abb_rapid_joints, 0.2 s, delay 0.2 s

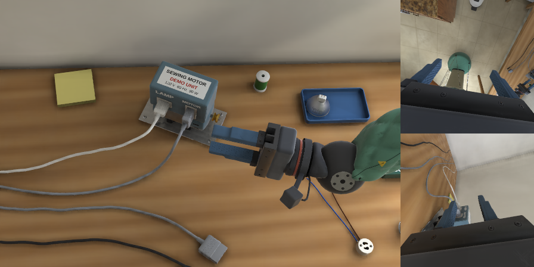R joints 71 121 -116 128 -70 -47 59, 415 -735 154, 96 -28 -1, 0 0 100, 49. L joints 103 22 -66 101 109 -115 86, 640 -33 562, 0 0 -100, 0 -100 0, 110. Torso joints 717. Camera 524 -327 954, -9 -46 -88, -100 7 6
T_ROB_R: MoveAbsJ [70.8,120.6,-115.9,128.3,-69.7,-47.2,58.8], vmax, fine, tool0;
T_ROB_R: g_MoveTo 48.7;
T_ROB_L: MoveAbsJ [103.0,22.0,-65.6,101.1,109.0,-115.4,86.0], vmax, fine, tool0;
T_ROB_L: g_MoveTo 110.0;
Set_torso [717.5];

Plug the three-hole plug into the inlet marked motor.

T_ROB_R: MoveAbsJ [70.6,121.9,-114.3,130.7,-67.9,-46.2,56.8], vmax, fine, tool0;
T_ROB_L: MoveAbsJ [103.1,21.9,-65.6,100.9,109.0,-115.5,86.0], vmax, fine, tool0;
